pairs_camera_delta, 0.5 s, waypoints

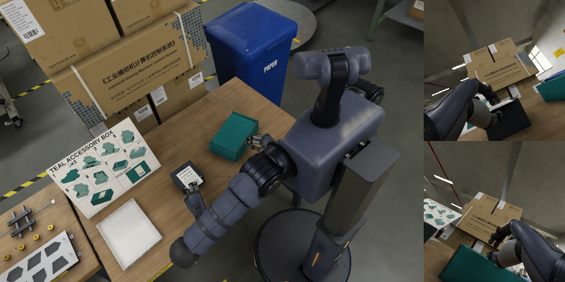R 176 13 1411, -79 -9 61, -39 -69 -61, 12, tips 15 33 125, 24 60 126, 6 61 125, -10 40 66, -21 39 59. L -71 210 1333, -16 -41 90, 40 80 44, 19, tips 15 -29 124, 23 -63 126, 6 -64 125, -10 -40 66, -21 -39 60. Base. Camera 2047, -14 -60 -79

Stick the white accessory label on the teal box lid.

R: position x=+0 y=+0 z=+0 grip=+1 thumb thumb_x=+0 thumb_y=+0 thumb_z=+0 index index_x=-1 index_y=+0 index_z=+0 middle middle_x=+0 middle_y=+0 middle_z=+0 ring ring_x=+0 ring_y=+0 ring_z=-1 little little_x=+0 little_y=+0 little_z=+0 | L: position x=-4 y=-12 z=+11 rotation rx=-0.1 ry=+0.0 rz=+0.0 grip=-5 thumb thumb_x=+0 thumb_y=-3 thumb_z=+0 index index_x=+0 index_y=+2 index_z=+0 middle middle_x=+0 middle_y=+2 middle_z=+0 ring ring_x=+0 ring_y=+0 ring_z=+0 little little_x=-1 little_y=+0 little_z=+0 | base forward=+0 left=+0 turn_left=+0.0
